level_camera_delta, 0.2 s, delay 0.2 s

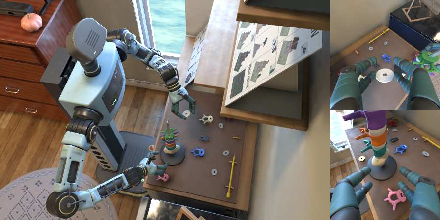R -133 1379 508, 53 64 55, 72 0 -69, 58, tips 19 -37 131, 19 37 131, -19 37 131, -19 -37 131. L 5 1236 684, 37 73 -58, -84 0 -54, 33, tips 19 25 131, 19 -25 131, -19 -27 132, -19 27 131. Base. Camera 2257, -7 87 50, 100 8 0

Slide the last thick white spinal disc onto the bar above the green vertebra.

R500500500500500500501i500500500r500500500 L439396462488533496499t500500500i500500500m500516495r500484496 B500500500
